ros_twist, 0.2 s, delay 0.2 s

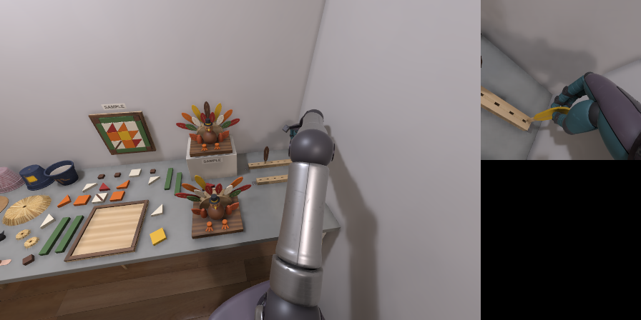R 662 -410 149, 4 -18 -98, 98 -16 7, 0, tips 15 39 124, 24 52 125, 6 54 125, -9 41 57, -21 41 52. Base. Head -20 40. Camera 23 123 681, 72 -26 -64, -34 -94 0

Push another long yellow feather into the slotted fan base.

twist: {linear: {x: -0.019, y: 0.048, z: 0.024}, angular: {x: 0.05, y: -0.01, z: 0.00}}
gripper: {position: 0.000}
thumb: {thumb_x: 0.000, thumb_y: 0.000, thumb_z: 0.000}
index: {index_x: 0.000, index_y: 0.000, index_z: 0.000}
middle: {middle_x: 0.000, middle_y: 0.000, middle_z: 0.000}
ring: {ring_x: 0.002, ring_y: 0.008, ring_z: -0.004}
little: {little_x: 0.000, little_y: 0.000, little_z: 0.000}
cmd_vel: {linear: {x: 0.000, y: 0.000}, angular: {z: 0.00}}
head: {pan: 0.00, tilt: 0.00}
